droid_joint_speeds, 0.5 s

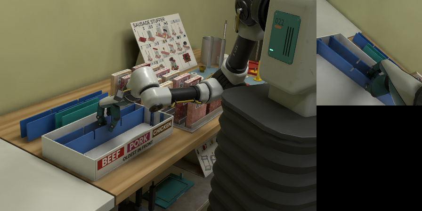R joints -16 28 114 -12 -78 69, 347 -433 57, 6 -7 -100, 56 -82 9, 9, tips 14 35 124, 22 59 125, 4 58 125, -10 38 59, -22 41 51. Torso joints 448. Base. Camera 724 692 638, -41 -83 -39, -91 42 6

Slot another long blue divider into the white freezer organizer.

[0.00, 0.08, 0.11, 0.07, -0.12, 0.01, 0.87, 0.000, 0.000, 0.000, 0.001, -0.002, 0.000, 0.002, 0.001, 0.001, 0.000, 0.000, 0.005, 0.000, -0.002, 0.012, 0.000, 0.000, 0.000, 0.000]
